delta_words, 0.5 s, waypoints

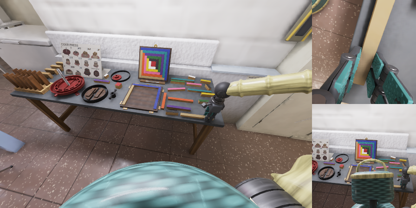R 353 607 448, 0 100 0, 16 0 99, 21. Base. Camera 1347, 0 73 68, 100 0 0

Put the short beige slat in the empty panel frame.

R left 81 up 53 away 22 tipaway 0 close 8
